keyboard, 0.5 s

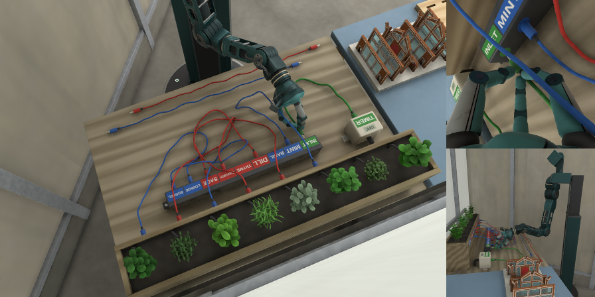R 206 1015 483, 35 76 -55, -39 65 65, 10, tips 0 -19 153, 9 5 152, -8 5 157. Base. Camera 1057, -4 93 37, 100 4 0

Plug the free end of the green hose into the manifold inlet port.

> d2 r4 s4 i2 q1 j1 x3
